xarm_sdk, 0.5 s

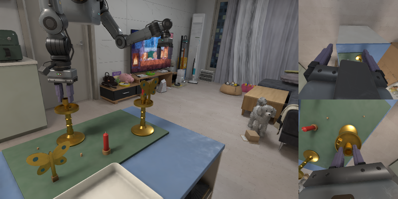R 78 -543 205, 0 0 -100, -100 6 0, 29. L 536 -19 332, -2 -17 -98, 61 -78 12, 94. Base. Camera 379 -1208 456, 6 94 -34, 100 -4 5
right.set_servo_cartesian([77.7, -543.1, 204.8, 180.0, 0.3, -93.6])
right.set_gripper_position(265)
left.set_servo_cartesian([536.2, -18.7, 331.8, 173.0, 7.1, 37.1])
left.set_gripper_position(850)
base.move(0.0, 0.0, 0.0)

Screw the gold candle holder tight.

right.set_servo_cartesian([78.2, -544.2, 203.7, 179.9, 0.1, -158.5])
right.set_gripper_position(182)
left.set_servo_cartesian([536.1, -18.9, 331.8, 173.0, 7.1, 37.1])
